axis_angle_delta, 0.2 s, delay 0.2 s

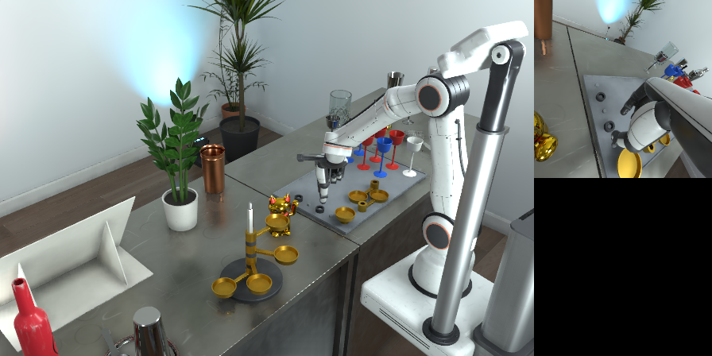R 587 -45 84, -2 2 -100, 80 -60 -3, 26, tips 21 34 176, 21 100 178, 9 62 105, -14 57 94, -30 55 85. Base. Camera -532 1072 1115, 67 -52 -53, -61 -79 0

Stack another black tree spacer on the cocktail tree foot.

position: 0.2 -0.1 -1.8; rotation: -0.56 -0.82 -0.15 0.9; gripper: 2.6; thumb: 0.0 0.0 0.0; index: 0.0 -0.1 0.0; middle: 0.0 0.0 0.0; ring: 0.0 -0.1 -0.1; little: 0.0 0.0 0.0
base: 0.0 0.0 0.0
